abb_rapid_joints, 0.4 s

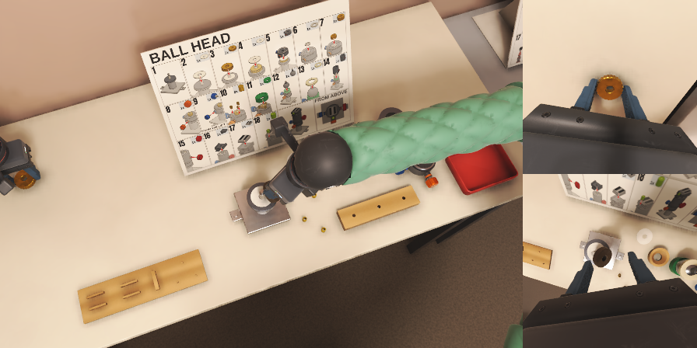R joints 100 40 -84 131 87 -84 59, 589 -22 140, 28 19 -94, 54 -84 -1, 63. L joints 101 66 -103 95 94 -87 33, 788 520 17, 0 0 -100, -8 100 0, 45. Torso joints 465. Camera 295 99 950, 36 -10 -93, -26 -97 0
T_ROB_R: MoveAbsJ [100.1,40.0,-84.1,130.9,86.9,-83.6,59.2], vmax, fine, tool0;
T_ROB_R: g_MoveTo 63.2;
T_ROB_L: MoveAbsJ [101.1,65.8,-102.7,94.7,93.9,-86.7,32.9], vmax, fine, tool0;
T_ROB_L: g_MoveTo 45.4;
Set_torso [465.0];

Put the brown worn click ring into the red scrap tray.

T_ROB_R: MoveAbsJ [92.0,50.0,-80.1,135.8,80.6,-63.3,31.0], vmax, fine, tool0;
T_ROB_L: MoveAbsJ [101.1,65.8,-102.7,94.6,93.9,-86.6,32.8], vmax, fine, tool0;
T_ROB_L: g_MoveTo 39.4;
